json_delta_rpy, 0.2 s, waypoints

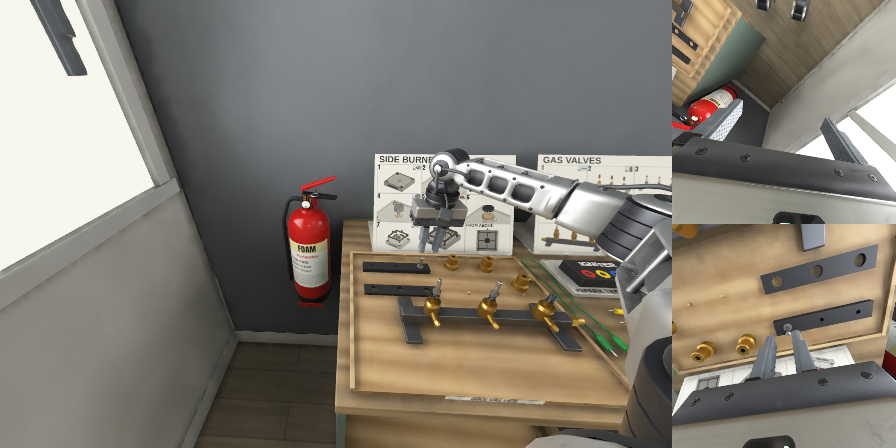R 428 -479 101, -1 1 -100, 52 85 0, 23. L 455 101 476, 0 0 -100, 0 100 0, 110. Base. Head -29 32. Camera 119 -43 463, 75 -41 -52, -48 -88 0

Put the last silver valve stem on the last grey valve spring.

{"right": {"position": {"x": 10.9, "y": -1.5, "z": -21.8}, "rotation": {"roll": -0.7, "pitch": -0.4, "yaw": 0.5}}, "left": {"position": {"x": -0.1, "y": 0.3, "z": 0.1}}}
